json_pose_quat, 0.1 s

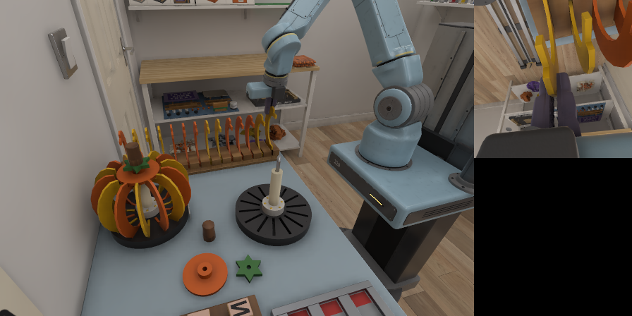R 399 -150 998, 0 -16 -99, 100 -1 1, 4. Camera 705 519 1311, -24 -79 -56, -96 28 1
{"arm": {"position": [0.399, -0.150, 0.998], "rotation": [0.058, 0.708, 0.702, -0.054], "gripper": 0.004}}

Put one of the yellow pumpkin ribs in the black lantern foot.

{"arm": {"position": [0.402, -0.130, 1.029], "rotation": [0.055, 0.741, 0.667, -0.056], "gripper": 0.000}}
